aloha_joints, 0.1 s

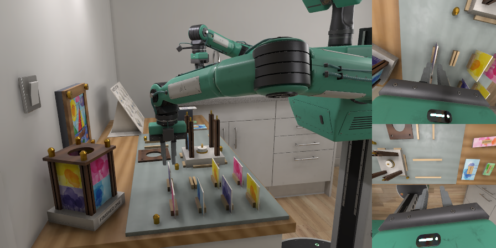R joints 130 72 -107 112 -70 104 -149, 468 -403 1111, 0 1 -100, 18 -98 -1, 31. L joints 100 22 -108 83 101 -77 -31, 653 86 907, 0 0 -100, -100 0 0, 17. Torso joints 576. Base. Camera 688 881 1225, -11 -96 -25, -99 12 -3
[1.743, 0.391, -1.882, 1.454, 1.758, -1.349, -0.548, 0.15, 2.260, 1.255, -1.865, 1.963, -1.227, 1.819, -2.599, 0.29, 0.576, 0.000, 0.000, 0.000]

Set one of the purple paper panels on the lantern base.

[1.714, 0.390, -1.890, 1.452, 1.734, -1.327, -0.544, 0.15, 2.260, 1.255, -1.865, 1.963, -1.227, 1.819, -2.599, 0.29, 0.576, 0.000, 0.000, 0.000]
